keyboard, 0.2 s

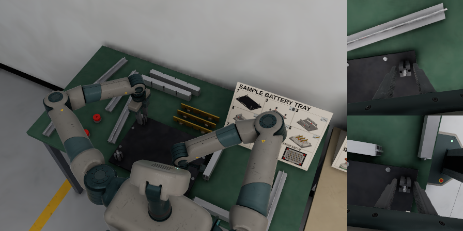R -10 1401 634, 0 100 0, -45 0 -89, 44. L -199 1402 987, 0 100 0, 45 0 89, 44. Base. Camera 1455, -3 81 58, 100 3 0

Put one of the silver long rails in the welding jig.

R> d10 r37 s1 L> d4 r34 w5
